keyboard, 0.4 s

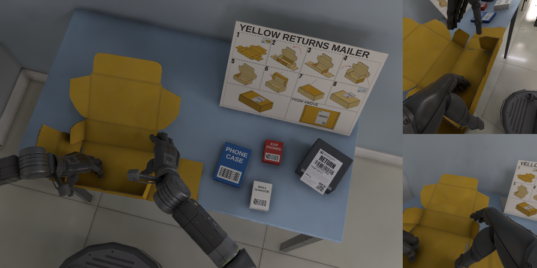R -144 1196 341, -49 85 20, 27 -7 96, 96, tips 15 -12 123, 21 104 125, 4 106 125, -13 106 122, -28 102 103. L -337 1271 279, -4 95 -31, -74 -24 -63, 85, tips 16 4 125, 21 -96 126, 3 -96 124, -12 -92 122, -27 -92 108. Base. Camera 2082, 1 95 32, 100 -1 0

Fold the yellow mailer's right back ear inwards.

R> a20 w5 i4 e4 j15
